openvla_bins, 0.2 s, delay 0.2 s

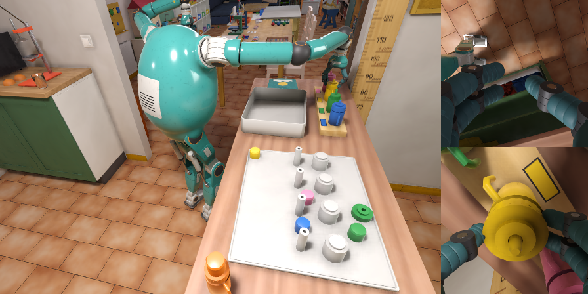R 582 -327 1232, 8 79 61, -66 -42 63, 47, tips 0 -32 145, 12 32 146, -12 31 146. L -200 -694 1545, 6 80 60, 63 -50 60, 19, tips 0 19 145, 12 -17 147, -12 -17 147. Base. Camera 1475, -6 -79 -61

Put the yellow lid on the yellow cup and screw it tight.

128 128 128 134 182 169 65 128 128 128 128 128 128 128 128 128 128 128 128 128 128 128 37 128 128 128 128 128 128 128 128 128 128 128 128
